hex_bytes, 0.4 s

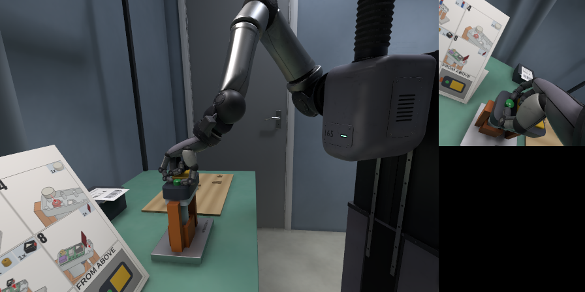R -101 173 425, -15 95 -28, -91 -3 41, 11, tips 14 22 90, 15 52 92, 5 37 52, -8 36 47. Base. Camera 329, -1 21 98, 100 4 0

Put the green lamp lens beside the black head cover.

800800800800800800C8E7FF7F37FF7F780C8028007F58668017EA857800800800
